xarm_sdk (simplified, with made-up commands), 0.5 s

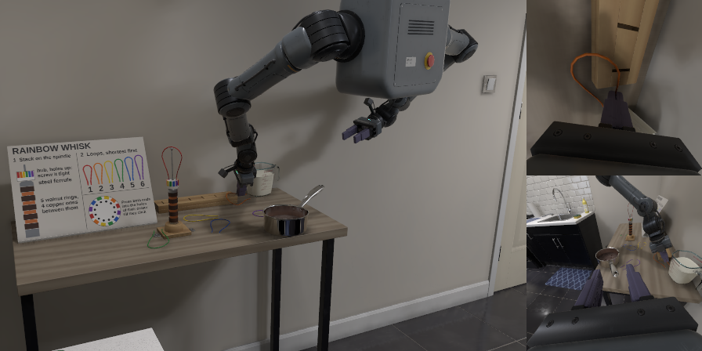R 288 -250 256, 7 96 -29, 100 -5 7, 43. L 585 18 33, 42 -26 -87, 81 -33 49, 1. Base. Camera -810 1307 617, 68 -69 -26, -71 -71 2
right.set_servo_cartesian([288.1, -249.6, 255.6, 167.0, -72.8, 99.4])
right.set_gripper_position(386)
left.set_servo_cartesian([585.5, 17.9, 33.3, 150.8, 4.2, 65.3])
left.set_gripper_position(11)
base.move(0.0, 0.0, 0.0)

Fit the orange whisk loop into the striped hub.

left.set_servo_cartesian([554.7, 45.3, 65.7, 158.0, 10.4, 72.2])
left.set_gripper_position(1)
base.move(0.0, 0.2, 0.0)
